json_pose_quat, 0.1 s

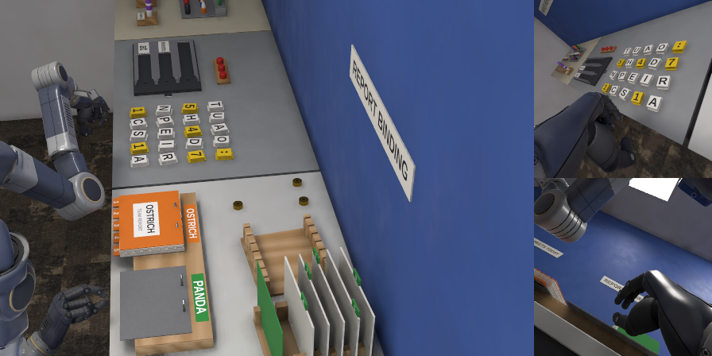R 271 28 915, 99 9 -6, 5 10 99, 12, tips 15 33 124, 24 60 125, 6 60 125, -10 40 66, -22 39 59. L 400 559 997, 0 -1 -100, -76 -65 0, 17, tips 17 -24 106, 17 -70 107, 6 -44 74, -10 -40 66, -22 -40 59. Base. Camera 104 -1282 2135, 32 75 -58, 92 -39 0
{"right": {"position": [0.271, 0.028, 0.915], "rotation": [0.488, 0.463, 0.560, 0.484], "gripper": 0.012, "thumb": [0.015, 0.033, 0.124], "index": [0.024, 0.060, 0.125], "middle": [0.006, 0.060, 0.125], "ring": [-0.010, 0.040, 0.066], "little": [-0.022, 0.039, 0.059]}, "left": {"position": [0.400, 0.559, 0.997], "rotation": [0.002, 0.907, -0.421, 0.001], "gripper": 0.017, "thumb": [0.017, -0.024, 0.106], "index": [0.017, -0.070, 0.107], "middle": [0.006, -0.044, 0.074], "ring": [-0.010, -0.040, 0.066], "little": [-0.022, -0.040, 0.059]}, "base": [0.000, 0.000, 0.000]}

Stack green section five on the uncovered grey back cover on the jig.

{"right": {"position": [0.285, 0.021, 0.934], "rotation": [0.466, 0.524, 0.578, 0.417], "gripper": 0.011, "thumb": [0.015, 0.034, 0.124], "ring": [-0.010, 0.040, 0.065], "little": [-0.022, 0.039, 0.060]}, "left": {"thumb": [0.017, -0.025, 0.106], "index": [0.017, -0.069, 0.107], "middle": [0.006, -0.044, 0.073], "ring": [-0.010, -0.040, 0.065]}}
